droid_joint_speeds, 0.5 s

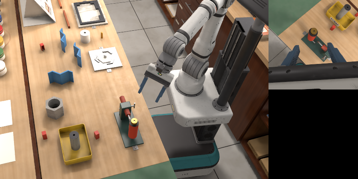R joints -42 -15 122 0 39 161, 375 281 249, 43 38 -82, 83 -52 19, 70. Torso joints 395. Camera 631 1062 1256, -15 -62 -77, -99 15 7

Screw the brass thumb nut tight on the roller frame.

[0.00, -0.12, 0.11, 0.00, -0.12, -0.03, 0.37, 0.000]
